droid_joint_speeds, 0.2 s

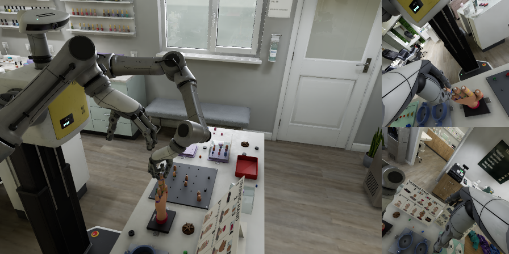R joints 70 75 -25 117 -100 102 -127, 514 -261 572, 0 0 -100, 100 0 0, 104, tips 9 -10 133, 25 112 135, 7 113 135, -11 113 131. L joints 95 26 -114 76 -30 69 54, 506 -33 262, 0 -4 -100, 96 26 -1, 8, tips 16 -38 135, 25 -62 135, 7 -64 136, -11 -45 62. Torso joints 886. Base. Camera 811 -813 951, -20 85 -49, 97 24 1

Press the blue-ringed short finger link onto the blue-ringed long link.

[0.01, -0.02, -0.01, -0.01, -0.01, 0.01, 0.01, 0.00, 0.000, 0.000, 0.000, 0.000, 0.000, 0.000, 0.000, 0.000, 0.000, 0.000, 0.000, 0.000, -0.11, -0.20, -0.04, -0.13, -0.10, 0.02, -0.17, 1.00, 0.000, 0.000, 0.000, 0.000, 0.000, 0.000, 0.000, 0.000, 0.000, 0.000, 0.000, 0.000, 0.000, 0.000, 0.000, 0.00]
